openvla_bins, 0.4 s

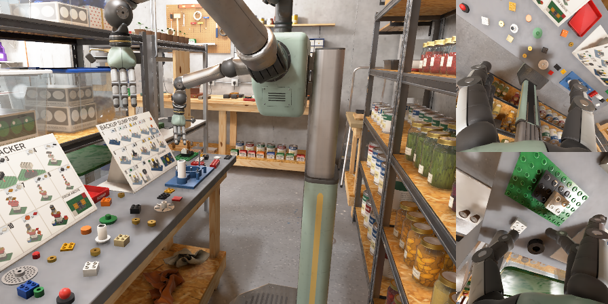R -283 -63 1880, -11 97 22, 35 24 -91, 45, tips 0 -32 145, 23 96 135, 0 31 147, -23 98 133. L -304 -156 1002, -1 97 26, -30 -25 92, 126, tips 0 76 145, 23 -74 147, 0 -74 147, -23 -74 147. Base. Camera 502, 1 -97 -25

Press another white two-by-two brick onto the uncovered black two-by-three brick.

109 129 141 126 215 163 91 128 128 128 128 128 128 128 128 128 128 128 128 128 128 128 128 128 128 255 128 128 128 128 128 128 128 128 128 128 128 128 128 128 128
